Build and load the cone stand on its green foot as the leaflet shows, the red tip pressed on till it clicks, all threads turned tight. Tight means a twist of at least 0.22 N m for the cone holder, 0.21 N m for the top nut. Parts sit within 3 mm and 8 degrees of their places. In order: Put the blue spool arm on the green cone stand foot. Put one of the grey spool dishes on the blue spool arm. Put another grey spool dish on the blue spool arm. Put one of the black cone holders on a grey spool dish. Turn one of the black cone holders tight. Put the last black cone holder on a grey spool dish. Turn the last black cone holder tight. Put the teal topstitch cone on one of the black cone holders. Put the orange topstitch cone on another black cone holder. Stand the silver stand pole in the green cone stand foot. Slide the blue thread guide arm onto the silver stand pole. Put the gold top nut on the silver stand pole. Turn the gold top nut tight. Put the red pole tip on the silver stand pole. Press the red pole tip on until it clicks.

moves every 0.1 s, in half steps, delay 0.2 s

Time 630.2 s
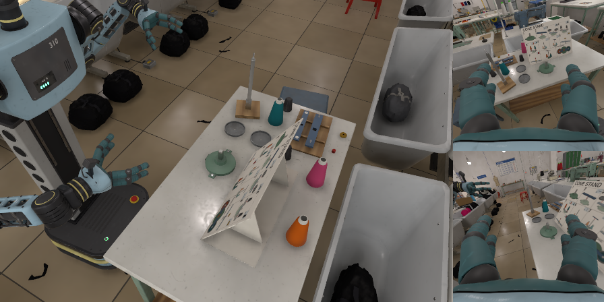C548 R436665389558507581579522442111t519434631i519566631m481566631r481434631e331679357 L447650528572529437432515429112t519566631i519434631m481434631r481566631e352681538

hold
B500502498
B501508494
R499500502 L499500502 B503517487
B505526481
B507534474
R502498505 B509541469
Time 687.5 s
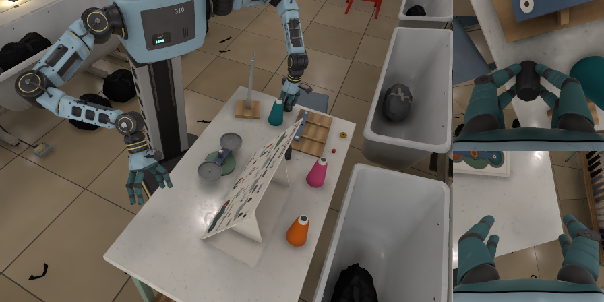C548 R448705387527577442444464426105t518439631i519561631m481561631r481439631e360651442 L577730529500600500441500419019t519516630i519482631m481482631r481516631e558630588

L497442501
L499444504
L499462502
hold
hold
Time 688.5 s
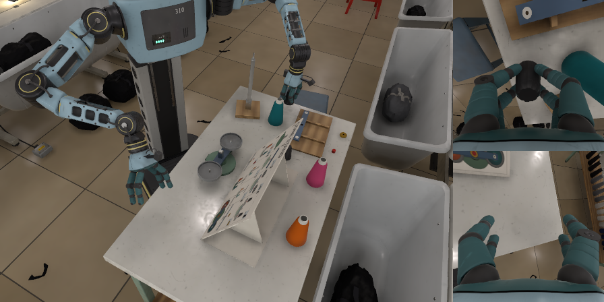C548 R448705387527577442444464426105t518439631i519561631m481561631r481439631e360651442 L577720529500600500441500419018t519516630i519482631m481482631r481516631e555628593

L441416468500524500500
L431406461500526500500e494500504
Re501494496 L425402454500526500500e504504495
L421402448501526503500
L418406443501526503500
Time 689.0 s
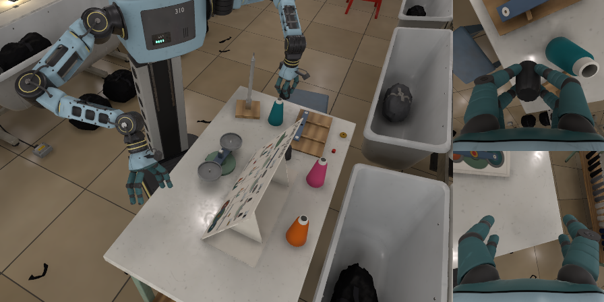C548 R448705387527577442444464426105t518439631i519561631m481561631r481439631e360651442 L565703522501600499427500431018t519516630i519482631m481482631r481516631e554627595

R499500502 L415414436501528503500
L412422431500530500500
L410430424500532500500
L409440421499534502500
L409450415501536503500e539480378
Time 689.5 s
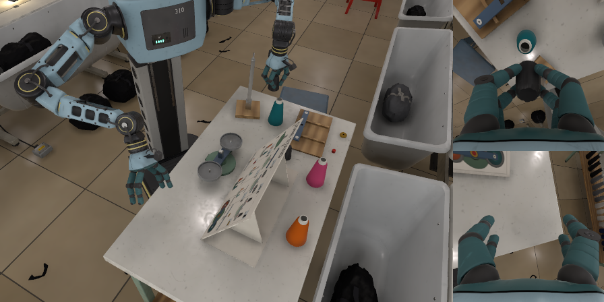C548 R448705387527577442444464426105t518439631i519561631m481561631r481439631e360650441 L548685509501600500415501448018t519516630i519482631m481482631r481516631e560627584

L410460413501536503500e532476369
L410470406499536502500
L413478405499536502500
L413486403499538502500
L414494401499538502500
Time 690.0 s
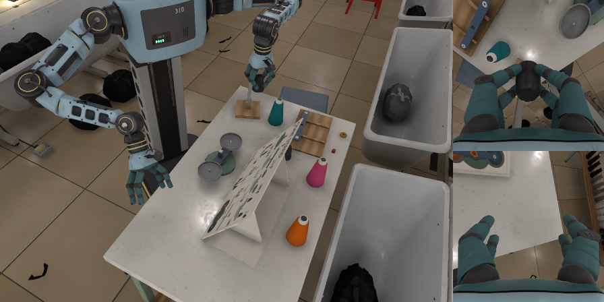C548 R448705387527577442444464426105t518439631i519561631m481561631r481439631e360650441 L530677490500600500404501471018t519516630i519482631m481482631r481516631e566623557

L417502398497540501500e472492363
L420510397497538501500e460492367
L422516396497538501500e454500378
L426522393497536501500e443508380
L430532392497536501500e439516391
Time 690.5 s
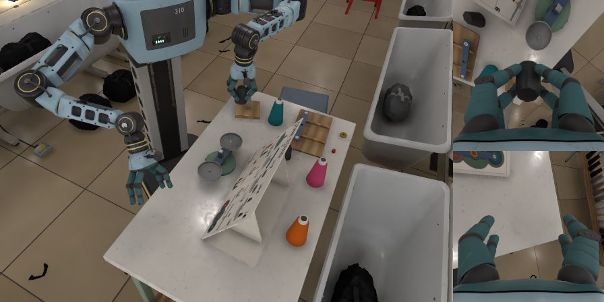C548 R448705387527577442444464426105t518439631i519561631m481561631r481439631e360650441 L513678469500600501400500498018t519516630i519482631m481482631r481516631e560621528

L434540392497534501500
L441548392496534501500
L447556392496532501500
L452568396496532501500
L459578400496532501500
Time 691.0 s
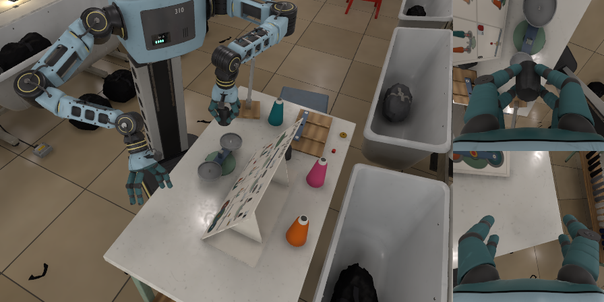C548 R447705387527577442444464426105t518439631i519561631m481561631r481439631e360650441 L499686446500600502403500523018t519516630i519482631m481482631r481516631e546625507

L467588418496532501500
L478592437496530501500
L489586464496522501500
L495574483e469532487
L501548496e487516495
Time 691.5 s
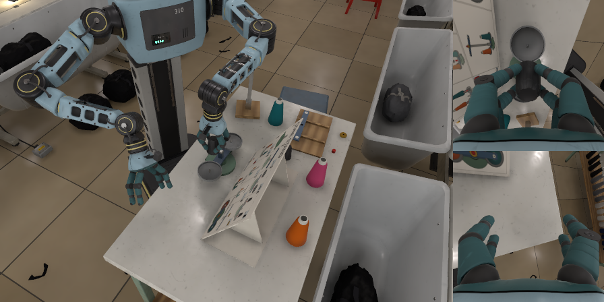C548 R447705387527577442444464426105t518439631i519561631m481561631r481439631e360650441 L493703430500600502410499543018t519516630i519482631m481482631r481516631e529635495

L502524501e494508498
hold
hold
hold
hold
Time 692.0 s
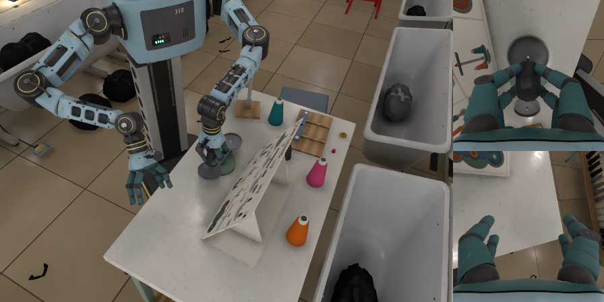C548 R447705387527577442444464426105t518439631i519561631m481561631r481439631e360650441 L493710429500600500411500545018t519516630i519482631m481482631r481516631e528637495

hold
L502500505
hold
hold
L501498503
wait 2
L496504494
L491510488501500498500
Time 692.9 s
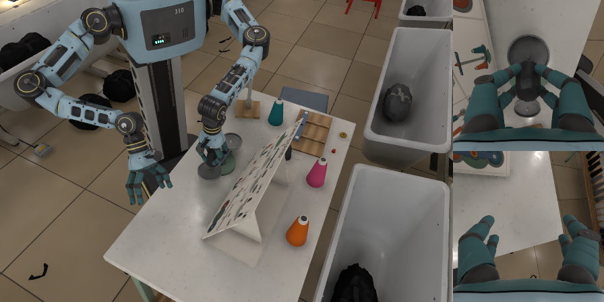C548 R447705387527577442444464426105t518439631i519561631m481561631r481439631e360650441 L493710429499600500411500545018t519516630i519482631m481482631r481516631e528637495

L488516481
L488518481
L492518487t499493498i501516494m501515494r501484493
L496518494
L500518500
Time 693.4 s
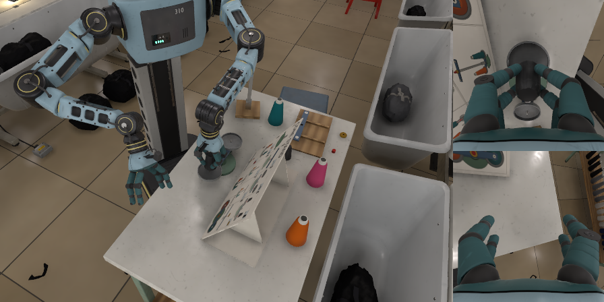C548 R447705387527577442444464426105t518439631i519561631m481561631r481439631e360650441 L491713425500600501411500545018t519516630i519482631m481482631r481516631e522640493

L501518503
L501516503
L499516504
hold
hold
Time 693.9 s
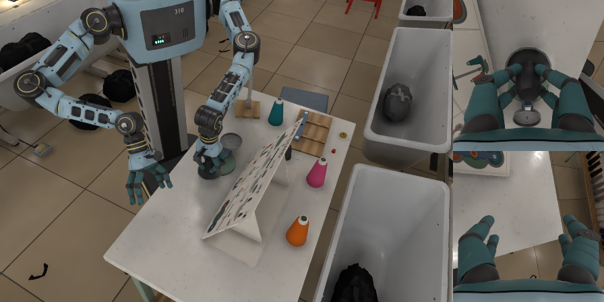C548 R447705387527577442444464426105t518439631i519561631m481561631r481439631e360650441 L491717425500600501411500545018t519517630i519482631m481482630r481516631e520642493

L501500503
hold
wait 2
L501498503500546500500
L501498503500592500500
L501498503500628500500e496496499
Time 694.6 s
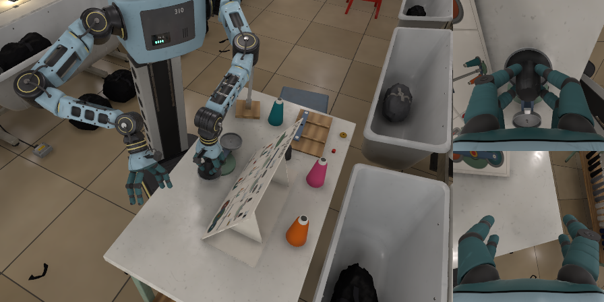C548 R447705387527577442444464426105t518439631i519561631m481561631r481439631e360650441 L491718425500600500413500549018t519517630i519482631m481482630r481516631e520642493

L501498503500640500500
L501498503500642500500
L501498503500644500500
L501498503502642501500e494498498
L499498502502642501500
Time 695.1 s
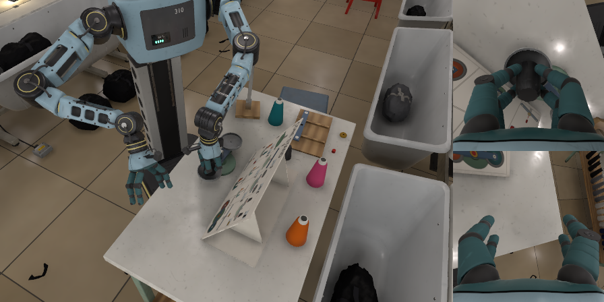C548 R447705387527577442444464426105t518439631i519561631m481561631r481439631e360650441 L491718425500600500481500598018t519517630i519482631m481482630r481517631e520642493

L499498502502642501500
L499498504500644500500
L499500504500644500500e496496499
L501498503500644500500
L501498503500644500500
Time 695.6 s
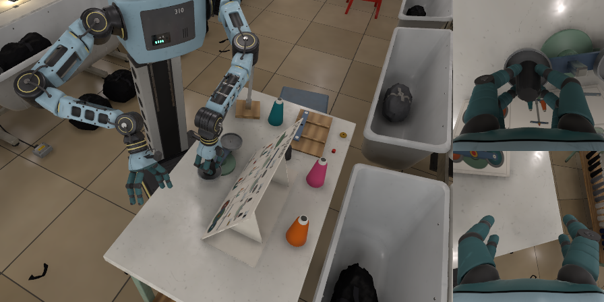C548 R447705387527577442444464426105t518439631i519561631m481561631r481439631e360650441 L491718425500600501581499558018t519517630i519482631m481483630r481517631e520642493

L501498503500642500500
L501498503500642500500e495500496
L501498503502642501500
L501498503502642501500
L501498504500642500500e499498497
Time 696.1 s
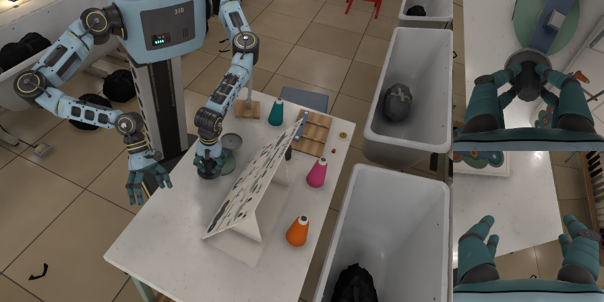C548 R447705387527577442444464426105t518439631i519561631m481561631r481439631e360650441 L491718425501600501592500460018t519517630i519482631m481483630r481517631e520641492

L501498504500644500500
L501498504500644500500
L501498503500644500500
L501498503500634500500e495500496
L501498503500596500500
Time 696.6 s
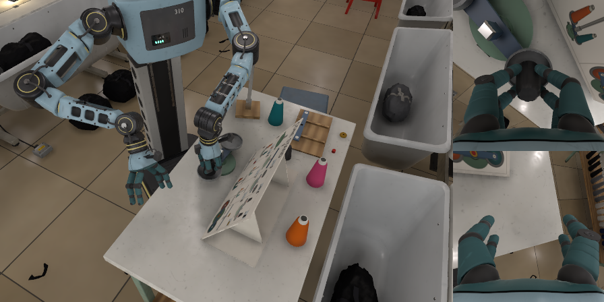C548 R447705387527577442444464426105t518439631i519561631m481561631r481439631e360650441 L491718425501600501523500403018t519517630i519482631m481483630r481517631e520641492

L501498503500552500500
hold
hold
hold
L501498504500500500500
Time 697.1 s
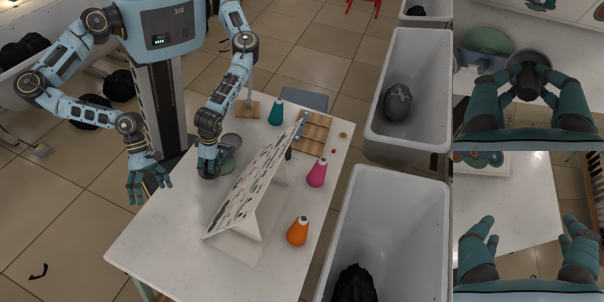C548 R447705387527577442444464426105t518439631i519561631m481561631r481439631e360650441 L491718425501600500470500405018t519517630i519482631m481483630r481517631e520641492

Lt500492497i501515494m501514495
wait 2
L501498503500498500500t500496499i500508497m500507498r500492497
L503498503499490502500t499500500i500501500m500501500r500501500
L503500503499450502500t500502500i500498500m500498500r500502500
L503500503499408502500t500504500i500496500m500496500r500504500e497500497
L501500504500374500500t500506500i500494500m500494500r500507500
L501498504500362500500t500506500i500494500r500507500
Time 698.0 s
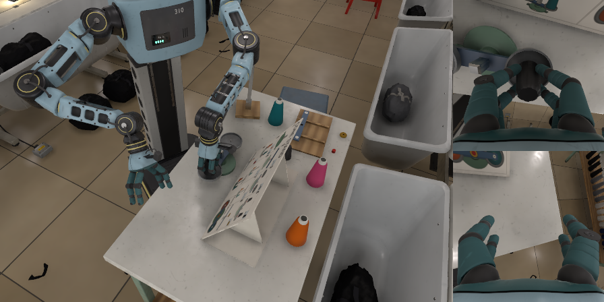C548 R447705387527577442444464426105t518439631i519561631m481561631r481439631e360650441 L491718425500600500492500400024t519520631i519480631m481480631r481519631e520641493

L501498504500358500500t500505500r500506500
L501498503500358500500t500501500i500498500r500502500e494500498
L499498502500358500500
L499498502500358500500r500499500
L501498503500358500500
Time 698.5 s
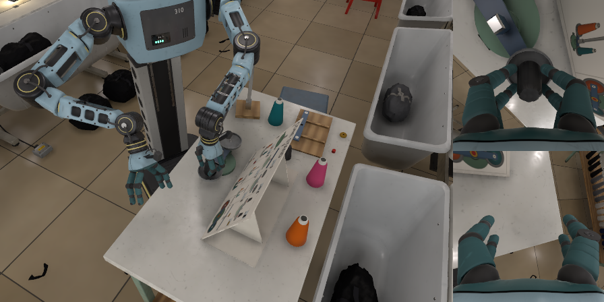C548 R447705387527577442444464426105t518439631i519561631m481561631r481439631e360650441 L491718425500600500574500433035t519526631i519474631m481475631r481526631e520641493

L501500504500356500500e498502499
L501500504500356500500
L501498504500358500500
L501498503500358500500
L501498503500358500500e496500501
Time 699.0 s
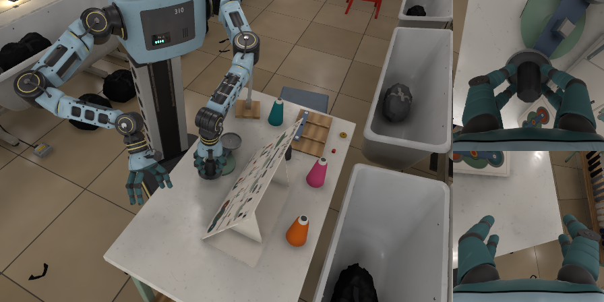C548 R447705387527577442444464426105t518439631i519561631m481561631r481439631e360650441 L491718425500600500592500539034t519525631i519474631m481475631r481525631e520642493

L501498503500358500500
L501498503498358499500
L501498504497358501500e503500499
L501500504497356501500
L501498503499356502500
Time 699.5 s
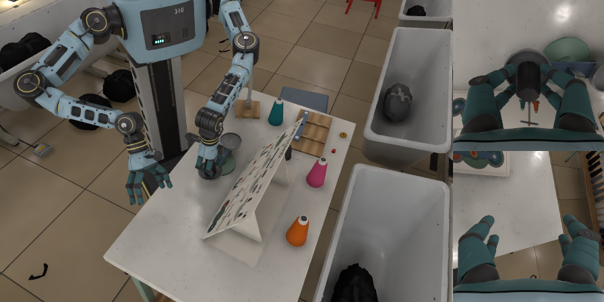C548 R447705387527577442444464426105t518439631i519561631m481561631r481439631e360650441 L491718425500600500514500599034t519525631i519474631m481475631r481525631e520642493

L499498502500356500500
L501498503500358500500e496502499
L499498504500358500500
L501498504498358499500
L501498504500358500500e498500499
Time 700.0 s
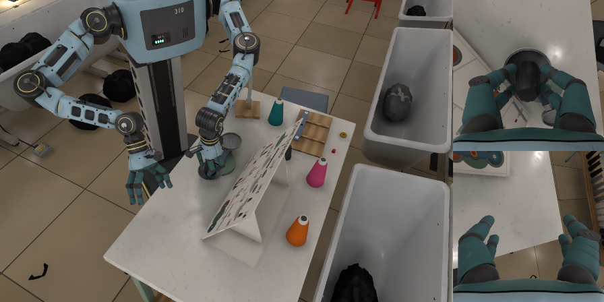C548 R447705387527577442444464426105t518439631i519561631m481561631r481439631e360650441 L491718425500600500422500562034t519525631i519474631m481475631r481525631e521642493

L501500503500358500500
L501498503500358500500
L499498502500358500500
L499498502498364499500e496500499
L501500503498402499500
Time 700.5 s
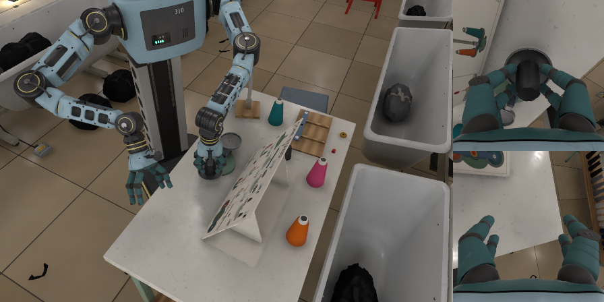C548 R447705387527577442444464426105t518439631i519561631m481561631r481439631e360650441 L491718425500600500406500465034t519525631i519474631m481475631r481525631e521643493

hold
hold
hold
L501498503500500500500
hold
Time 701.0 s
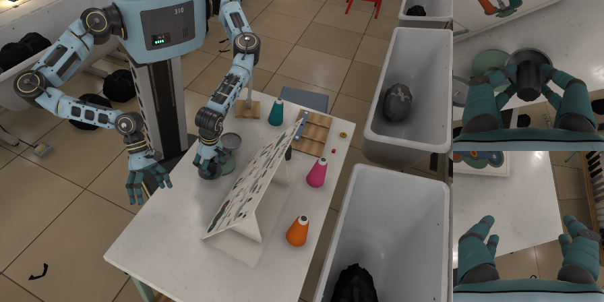C548 R447705387527577442444464426105t518439631i519561631m481561631r481439631e360650441 L491718425500600500430500429034t519525631i519474631m481475631r481525631e521643493

Lt500496500i500505500m500505500r500495500
L499498504
Lt500496500r500495500
Lt500496500i500504500m500505500r500495500
Lt500501500i500505500r500495500
Li500499500m500505500r500495500
Lt500498500i500503499m500503499r500497499
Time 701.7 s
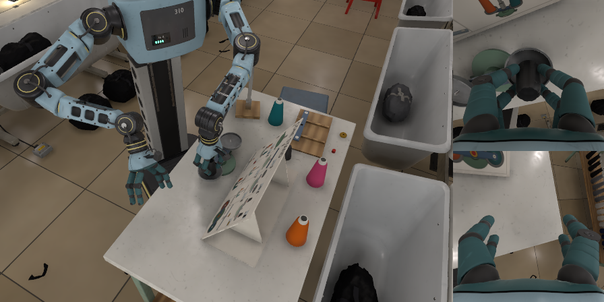C548 R447705387527577442444464426105t518439631i519561631m481561631r481439631e360650441 L491718425500600500429500429025t519521631i519479631m481481631r481519631e521642493

Lt500494499i500508497m500508497r500492497
Lt500491498i500512496m500511496r500488496
Lt500493498r500488496
L501498503500524500500
L501498503500564500500
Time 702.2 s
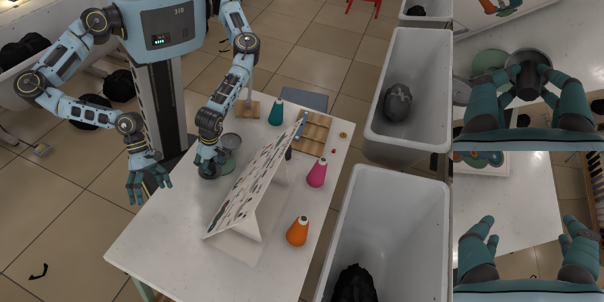C548 R447705387527577442444464426105t518439631i519561631m481561631r481439631e360650441 L491718425500600500430500429022t519519631i519481631m481483631r481517631e521643493

L501498503500602500500i500511497
L501498503500624500500i500512496m500511496
L501498503500632500500t500493498i500513496m500513495r500487495e496496499
L501498503500634500500t499492497i500515495m500514494r500485494
L501498503500634500500t499491497m500515494
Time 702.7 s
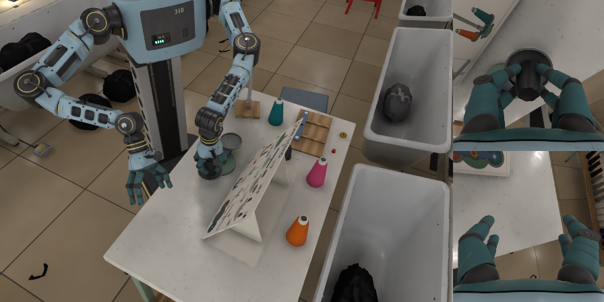C548 R447705387527577442444464426105t518439631i519561631m481561631r481439631e360650441 L491718425500600500401500487022t519519630i519481631m481484631r481517631e520643493

L501498503500634500500
L501498504500634500500e499496497
L501498504500634500500
L501498503500634500500
L501498503500634500500
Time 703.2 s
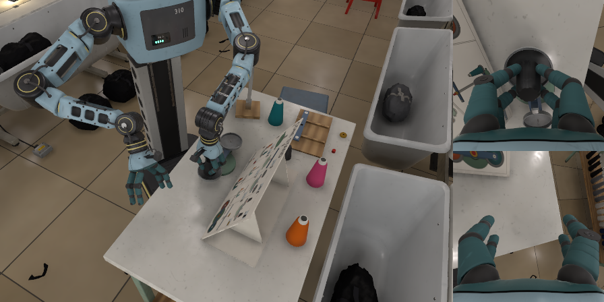C548 R447705387527577442444464426105t518439631i519561631m481561631r481439631e360650441 L491718425500600500441500581021t519518630i519482631m481484630r481517631e521642493

L501498503500634500500e494498498
L501498504500634500500
L501498504500634500500
L501498504500634500500
L501498503500634500500e493498495
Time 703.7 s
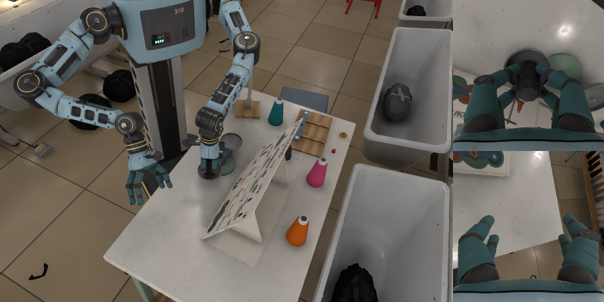C548 R447705387527577442444464426105t518439631i519561631m481561631r481439631e360650441 L491718425500600500524500597021t519518630i519482631m481484630r481517631e521642493

L501498503500634500500
L501498503501634498500
L501498504501634498500
L501498504500634500500
L501498504500634500500e495496496
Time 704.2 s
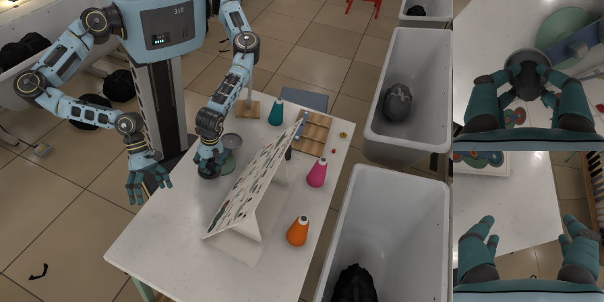C548 R447705387527577442444464426105t518439631i519561631m481561631r481439631e360650441 L491718425500600500597500526021t519518630i519481631m481484630r481517631e520642493

L501498504500634500500
L501498504501634498500
L501498504500634500500
L502498505500634500500
L502498505500632500500e497498497
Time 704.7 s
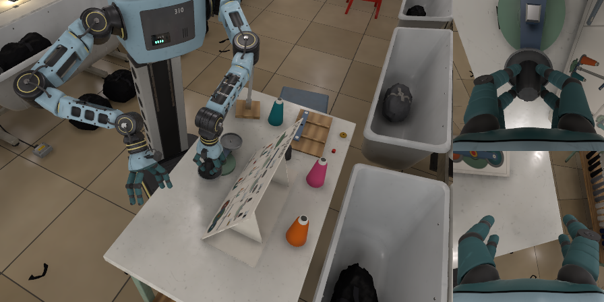C548 R447705387527577442444464426105t518439631i519561631m481561631r481439631e360650441 L491718425500600500582500442021t519518630i519482631m481484630r481517631e520641493

L502498505500632500500
L501498504500634500500
L501498504500634500500
L501498504498612499500e499496497
L501498503498570499500
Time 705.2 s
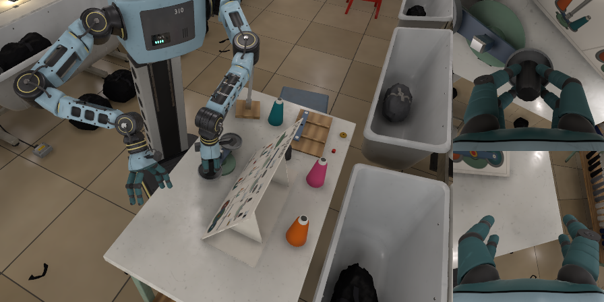C548 R447705387527577442444464426105t518439631i519561631m481561631r481439631e360650441 L491718425500600501499501400021t519518630i519482631m481484630r481517631e520641493

hold
Lt500493498i500513495m500511496r500487495
Lt500495498i500510496m500509497r500490496
hold
Lt500496499i500508498m500507498r500492498
